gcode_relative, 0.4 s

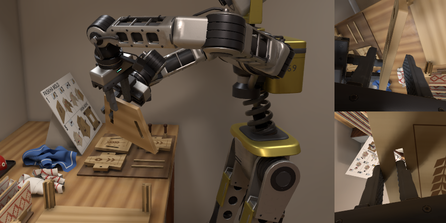R 484 112 1063, 68 43 -59, -70 60 -38, 20. L 455 186 1112, -19 -38 -91, 74 55 -39, 40. Base. Camera 524 1278 1388, -17 -95 -27, -98 17 0

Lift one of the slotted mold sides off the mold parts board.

T1 G91 G1 X0.0 Y0.0 Z0.0 A0.0 B0.0 C0.0 S0.0
T2 G91 G1 X-7.3 Y-15.3 Z-35.7 A-0.2 B0.2 C-0.6 S39.8
